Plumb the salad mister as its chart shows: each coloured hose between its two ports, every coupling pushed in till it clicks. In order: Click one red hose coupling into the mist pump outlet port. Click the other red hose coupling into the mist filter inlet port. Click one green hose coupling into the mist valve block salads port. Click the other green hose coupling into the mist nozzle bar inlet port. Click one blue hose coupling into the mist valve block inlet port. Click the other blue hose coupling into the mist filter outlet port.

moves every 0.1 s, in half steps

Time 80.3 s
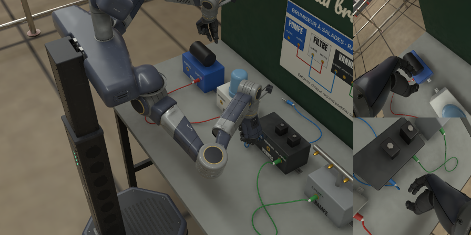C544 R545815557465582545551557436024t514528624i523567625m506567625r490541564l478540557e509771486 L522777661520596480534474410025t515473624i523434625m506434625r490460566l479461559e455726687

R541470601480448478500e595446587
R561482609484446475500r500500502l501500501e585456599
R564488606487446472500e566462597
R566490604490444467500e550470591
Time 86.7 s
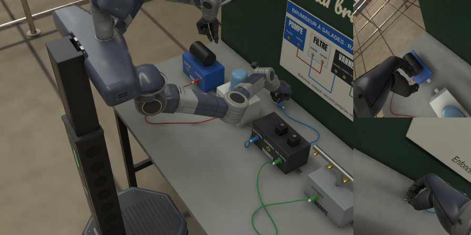C544 R590840632495599510590500543000t516540623i524554625m506554625r490542560l479540555e531773548 L522777661520596480534474410025t515473624i523434625m506434625r490460566l479461559e455726687

R498438467500530500500t500488501i500512500m500512500r500500502l500500502
R500438457498536500500m500511500
R500446457498536500500t499492501i500507501r500500502l500500502
R500462465500526500500r500500502l500500502
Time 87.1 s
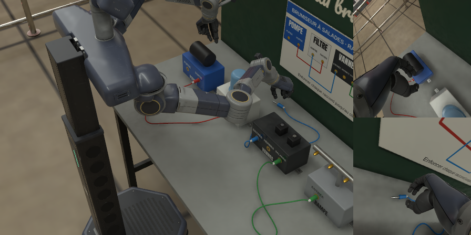C544 R590829624498599510598500521021t515529624i524565625m506565625r490542562l478540557e533766541 L522777661520596480534474410025t515473624i523434625m506434625r490460566l479461559e455726687

R498476476500516500500r500500502
R497488486t500499500r500500502
Rl501500501
Rr500499501
Rr500499501l501499501
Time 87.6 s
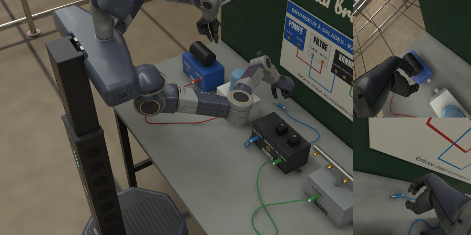C544 R590826621498599511599500514024t515528624i524566626m506566625r490541565l479540559e534765539 L522777661520596480534474410025t515473624i523434625m506434625r490460566l479461559e455726687

R500500500500498500500
R507508504500486500500
R513520509500470500500
R515530513500454502500e496516507
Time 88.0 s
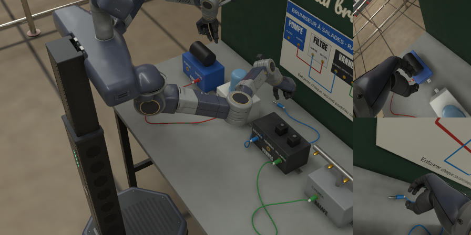C544 R592829623496599510596501529024t515528624i524566626m506566625r490540566l479539559e533766539 L522777661520596480534474410025t515473624i523434625m506434625r490460566l479461559e455726687

R513536513500442500500e495522512
R511538510501440498500
R506542507502444500500
R501544506502462500500
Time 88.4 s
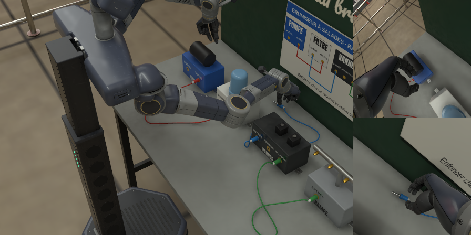C544 R595837625492599508578501563024t515528624i524566626m506566625r490540566l479539559e531772542 L522777661520596480534474410025t515473624i523434625m506434625r490460566l479461559e455726687

R497542505501482498500
R497532503
R496522501500498500500
R496510499
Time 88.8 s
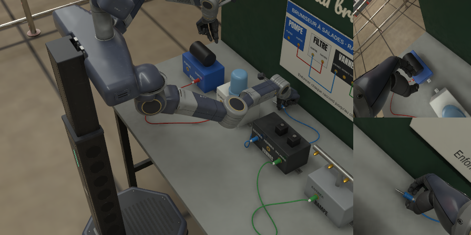C544 R595844626492599508572500570023t515528624i524566626m506565624r490540566l479539559e529777546 L522777661520596480534474410025t515473624i523434625m506434625r490460566l479461559e455726687

Rm500501501
hold
hold
Rt500504500i500494500m500497501
hold
